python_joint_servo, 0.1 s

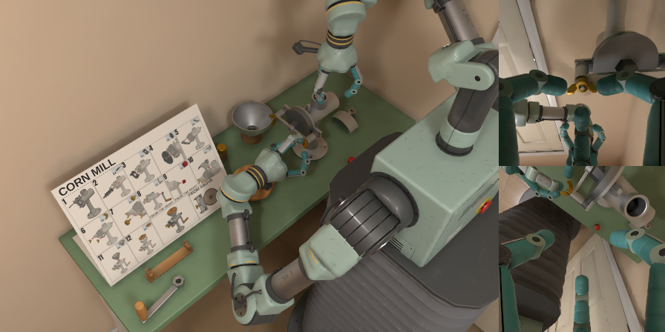R joints 118 24 -91 116 -97 107 -40, 370 -58 339, 0 0 -100, 13 -99 0, 68, tips 0 -42 146, 37 21 146, -36 21 147. L joints 15 28 -27 110 -87 68 28, 391 4 161, 0 -100 1, 90 0 -43, 35, tips 0 26 132, 22 -13 132, -22 -13 133. Torso joints 383. Base. Camera -194 713 1227, 46 -41 -79, -66 -75 0
right.servo_j([2.064, 0.419, -1.585, 2.026, -1.686, 1.871, -0.701])
right.gripper.move(0.068)
right.move_thumb(0.000, -0.042, 0.146)
right.move_index(0.037, 0.021, 0.146)
right.move_middle(-0.036, 0.021, 0.147)
left.servo_j([0.267, 0.492, -0.465, 1.913, -1.512, 1.184, 0.490])
left.gripper.move(0.035)
left.move_thumb(0.000, 0.026, 0.132)
left.move_index(0.022, -0.013, 0.132)
left.move_middle(-0.022, -0.013, 0.133)
torso.move(0.383)
base.move(0.000, 0.000, 0.000)

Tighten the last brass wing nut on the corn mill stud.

right.move_middle(-0.036, 0.021, 0.146)
left.servo_j([0.279, 0.466, -0.493, 1.916, -1.542, 1.157, 0.578])
left.move_index(0.023, -0.012, 0.133)
